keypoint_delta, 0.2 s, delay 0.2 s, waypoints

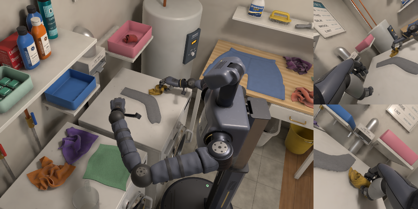R 118 1346 1491, -52 83 18, -79 -55 27, 13, tips 16 34 123, 21 63 125, 4 63 125, -12 59 122, -28 60 109. L -124 1133 1073, -2 90 43, 5 44 -90, 41, tips 15 -19 124, 21 -75 126, 4 -75 126, -13 -75 122, -28 -78 110. Base. Camera 2224, 4 71 70, 100 -6 0

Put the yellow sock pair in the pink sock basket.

R480477510545516482561540475t500504499i500498500m500499499l500501500 L500499500500499505499503496t500500500i500501500m500501500r500501500l500501500 B500500501
